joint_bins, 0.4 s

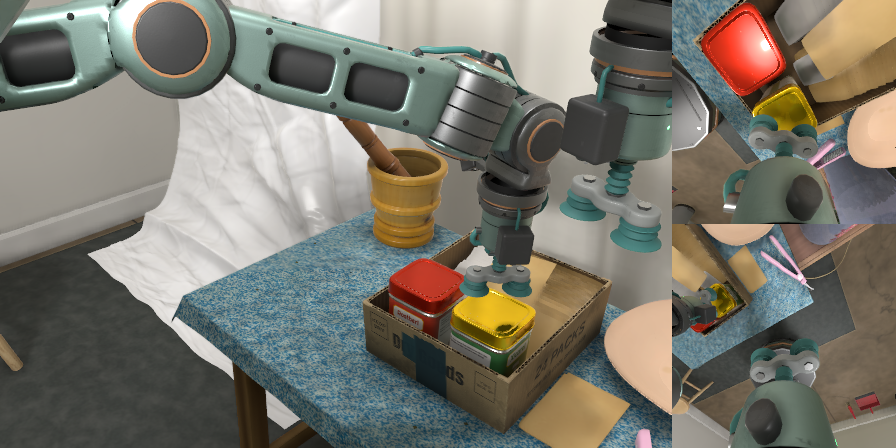R joints 143 -2 13 79 15 -63 -2, 611 -174 342, 0 0 -100, 0 -100 0, 40. L joints 105 -20 15 37 23 -66 65, 688 4 151, -1 0 -100, 89 -45 -1, 40. Torso joints 401. Camera 247 -440 571, 41 77 -49, 88 -47 0

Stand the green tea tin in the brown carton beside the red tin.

127 128 128 127 128 128 128 255 178 146 156 194 140 148 124 255 128
